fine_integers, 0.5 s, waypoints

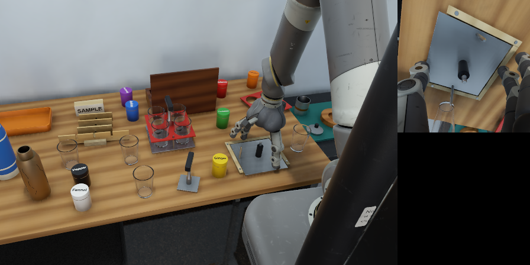R 486 -4 48, 4 1 -100, 91 41 4, 127, tips 0 -76 182, 30 95 176, 0 74 183, -30 95 176. Base. Camera -257 376 761, 75 -18 -64, -20 -98 4
48550,-385,4772,16917,26116,396,12660,0,-7566,18229,3034,9526,17648,0,7425,18342,-3034,9525,17649,0,0,0

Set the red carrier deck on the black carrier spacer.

48769,-460,5764,16941,26175,387,15230,0,-9247,17613,3034,9085,17804,0,9025,17842,-3034,9084,17805,-7,0,1
